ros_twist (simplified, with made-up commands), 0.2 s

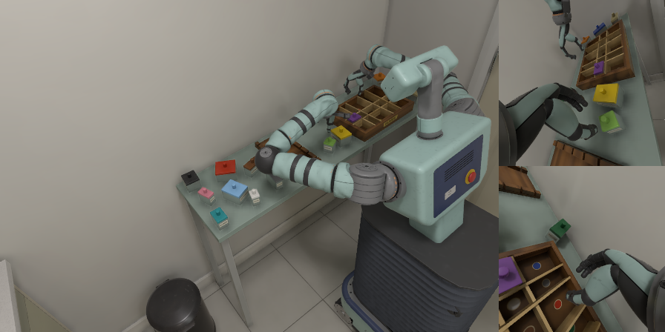R 590 -259 121, -8 -2 -100, 95 31 -8, 36, tips 13 15 105, 20 64 105, 5 63 105. L 472 9 136, 1 -2 -100, -66 75 -2, 35, tips 13 -16 104, 20 -63 105, 6 -64 105. Base. Camera -300 809 978, 65 -35 -68, -57 -81 -13

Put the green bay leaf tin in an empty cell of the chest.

right_twist: {linear: {x: 0.129, y: 0.191, z: -0.022}, angular: {x: -0.03, y: 0.05, z: 0.22}}
right_gripper: {position: 0.036}
right_thumb: {thumb_x: 0.000, thumb_y: 0.000, thumb_z: 0.000}
right_index: {index_x: 0.000, index_y: 0.000, index_z: 0.000}
right_middle: {middle_x: 0.000, middle_y: 0.000, middle_z: 0.000}
left_twist: {linear: {x: -0.038, y: 0.176, z: 0.020}, angular: {x: 0.05, y: 0.01, z: 0.15}}
left_gripper: {position: 0.035}
left_thumb: {thumb_x: 0.000, thumb_y: 0.000, thumb_z: 0.000}
left_index: {index_x: 0.000, index_y: 0.000, index_z: 0.000}
left_middle: {middle_x: 0.000, middle_y: 0.000, middle_z: 0.000}
cmd_vel: {linear: {x: 0.000, y: 0.000}, angular: {z: 0.00}}
